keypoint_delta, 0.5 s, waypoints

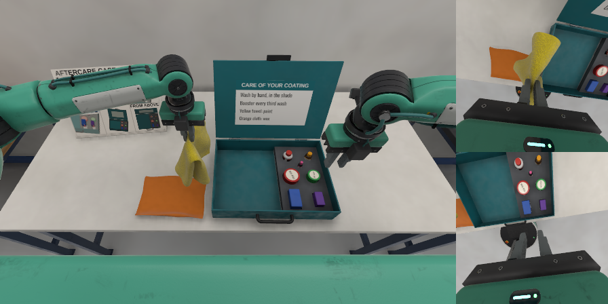R 269 455 292, 0 100 1, 100 0 1, 24. L -117 497 408, 0 100 0, 100 0 -2, 8. Base. Head 0 54. Camera 787, 0 82 58, 100 0 0

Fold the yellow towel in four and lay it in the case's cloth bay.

R500500500500500500500500500 L549525503497499500506499500 B500500500
